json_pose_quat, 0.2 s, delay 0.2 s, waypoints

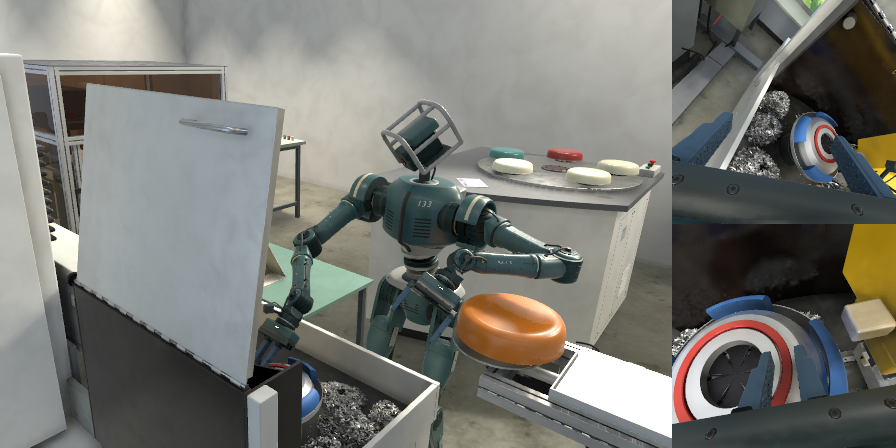R 722 -84 914, 77 -2 -64, -1 -100 2, 24. L 546 294 1116, 79 -15 -59, 16 -89 44, 110. Base. Camera 1556 847 1747, -74 -60 -32, -64 77 3
{"right": {"position": [0.722, -0.084, 0.914], "rotation": [0.013, 0.906, 0.000, 0.423], "gripper": 0.024}, "left": {"position": [0.546, 0.294, 1.116], "rotation": [0.168, 0.876, 0.171, 0.418], "gripper": 0.110}, "base": [0.000, 0.000, 0.000]}

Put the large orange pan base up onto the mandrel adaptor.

{"right": {"position": [0.678, -0.094, 0.974], "rotation": [0.012, 0.905, 0.000, 0.424]}, "left": {"position": [0.541, 0.315, 1.176], "rotation": [0.150, 0.889, 0.135, 0.411]}}
